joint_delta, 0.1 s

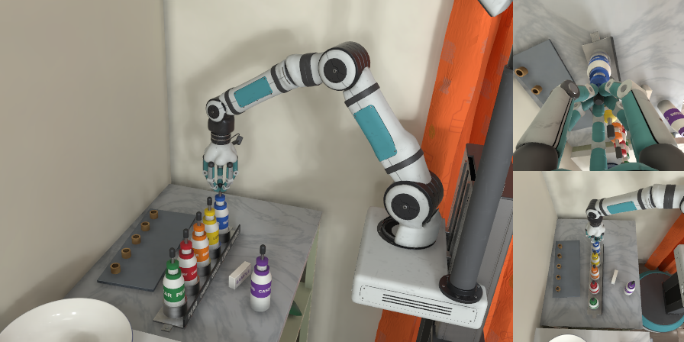R joints 17 31 92 1 56 -127, 616 -163 201, 1 1 -100, -34 94 0, 13, tips 0 -14 147, 14 -5 146, 8 12 147, -8 11 147, -13 -4 147. Torso joints 756. Base. Camera 139 1166 995, 23 -85 -46, -96 -28 4

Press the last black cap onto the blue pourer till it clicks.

R500491499500511500507t500495499i505499499m503504499r497504499l495498499 B500500500
